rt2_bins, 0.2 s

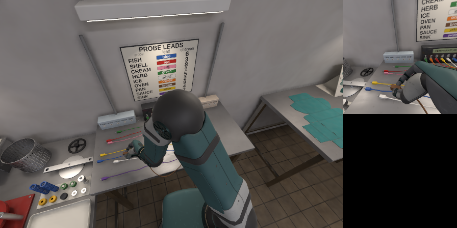R 348 407 983, -11 71 -70, 99 9 -7, 0, tips 17 37 123, 17 58 124, 6 45 62. Base. Head 0 48. Camera 19 173 1661, 67 -1 -74, -1 -100 0

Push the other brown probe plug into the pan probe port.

0 153 105 141 128 132 108 255 128 130 127 128 126 126 128 128 128 128 128 128 128 128
